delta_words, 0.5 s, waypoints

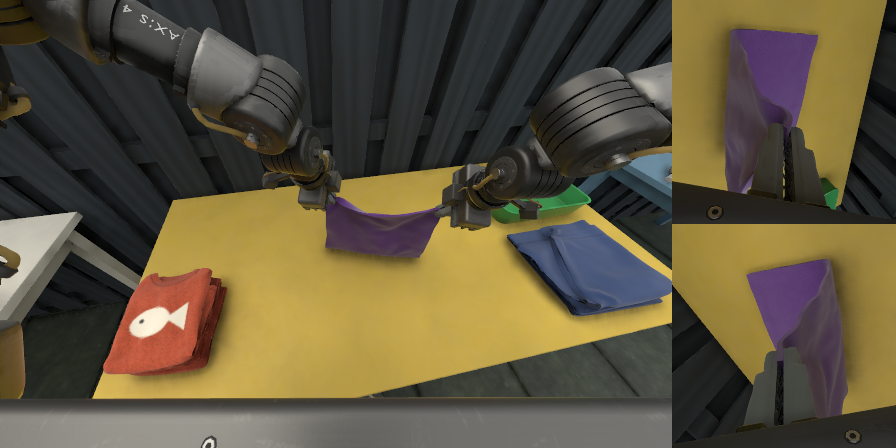R 239 369 351, -10 87 48, -15 47 -87, 3. L -13 368 394, 25 87 43, 15 -47 87, 4. Base. Camera 1419, 0 76 65, 100 0 0

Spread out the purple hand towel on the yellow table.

R left 8 away 32 tipaway 0 close 2 L left 9 away 27 tipaway 0 close 4 B475500490
